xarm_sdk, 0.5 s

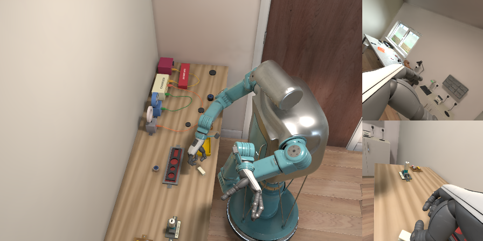R 431 -15 91, -13 40 -91, 92 38 4, 14, tips 17 26 106, 17 67 108, 6 43 75. L 394 482 561, 74 66 -15, 66 -75 -4, 96, tips 15 12 123, 21 -106 124, 4 -106 125. Base. Camera 634 1013 1691, -8 -64 -77, -98 17 -4
right.set_servo_cartesian([430.5, -15.3, 90.8, 177.3, -25.0, 113.8])
right.set_gripper_position(125)
right.move_thumb(16.8, 26.3, 106.0)
right.move_index(17.1, 67.5, 107.8)
right.move_middle(6.2, 43.4, 74.6)
left.set_servo_cartesian([393.6, 482.1, 561.1, -166.8, -80.8, 28.5])
left.set_gripper_position(850)
left.move_thumb(15.1, 12.0, 123.1)
left.move_index(21.2, -105.6, 124.3)
left.move_middle(4.0, -106.2, 125.3)
base.move(0.0, 0.0, 0.0)

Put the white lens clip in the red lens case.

right.set_servo_cartesian([415.7, -12.7, 28.9, 178.6, -18.1, 115.6])
right.set_gripper_position(126)
right.move_thumb(16.6, 25.6, 106.4)
right.move_index(16.8, 67.8, 107.9)
right.move_middle(6.2, 43.5, 74.9)
left.set_servo_cartesian([393.8, 482.2, 561.4, -166.7, -80.9, 28.5])
base.move(-0.2, -0.2, 0.0)
